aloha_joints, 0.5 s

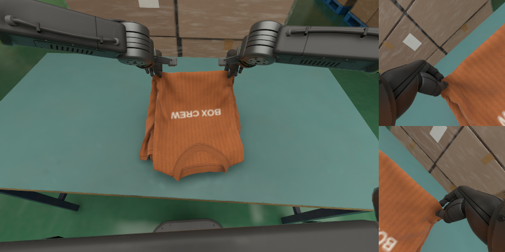R joints 107 47 -108 112 57 -63 74, 570 -160 199, 11 1 -99, 99 3 11, 1, tips 13 35 103, 18 50 107, 0 48 106, -10 40 102, -23 41 92. L joints 121 26 -127 106 64 -52 88, 578 73 200, 11 0 -99, -99 8 -11, 0, tips 17 -40 101, 16 -52 106, 4 -47 104, -11 -43 102, -23 -44 92. Torso joints 690. Base. Head -3 55. Camera 126 -5 549, 57 -3 -82, -5 -100 0
[2.118, 0.457, -2.209, 1.845, 1.118, -0.900, 1.541, 0.00, 0.017, -0.040, 0.101, 0.016, -0.052, 0.106, 0.004, -0.047, 0.104, -0.011, -0.043, 0.102, -0.023, -0.044, 0.092, 1.866, 0.825, -1.886, 1.951, 0.992, -1.099, 1.290, 0.01, 0.013, 0.035, 0.103, 0.018, 0.050, 0.107, 0.000, 0.048, 0.106, -0.010, 0.040, 0.102, -0.023, 0.041, 0.092, 0.690, 0.000, 0.000, 0.000, -0.052, 0.961]

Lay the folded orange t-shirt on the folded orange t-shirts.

[1.935, 0.387, -2.164, 1.552, 1.276, -0.848, 1.287, 0.00, 0.018, -0.065, 0.085, 0.017, -0.028, 0.096, 0.004, -0.040, 0.100, -0.011, -0.044, 0.102, -0.023, -0.044, 0.092, 1.772, 0.705, -1.911, 1.680, 1.121, -1.004, 1.136, 0.00, 0.018, 0.067, 0.083, 0.016, 0.025, 0.095, 0.004, 0.035, 0.100, -0.010, 0.040, 0.102, -0.023, 0.041, 0.092, 0.689, 0.000, 0.000, 0.000, -0.052, 0.960]
